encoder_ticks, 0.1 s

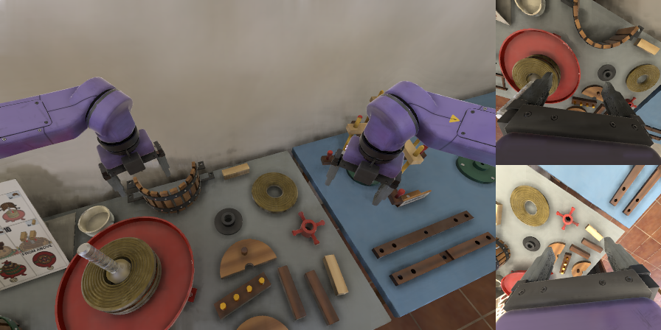R joints 127 63 61 124 73 103 54, 411 -232 313, -1 -1 -100, -49 -87 1, 94. L joints 128 59 55 118 76 97 55, 442 243 301, 0 1 -100, 54 -84 -1, 94. Torso joints 801. Base. Head 0 52. Camera 126 0 760, 62 0 -79, 0 -100 0
3488,2766,2737,3461,2883,3215,2657,94,3502,2721,2676,3389,2911,3157,2671,94,801,0,0,2048,2049,2639

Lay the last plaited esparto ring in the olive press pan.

3410,2636,2779,3366,2915,3148,2847,94,3389,2595,2721,3313,2930,3067,2915,94,801,0,0,2048,2049,2637
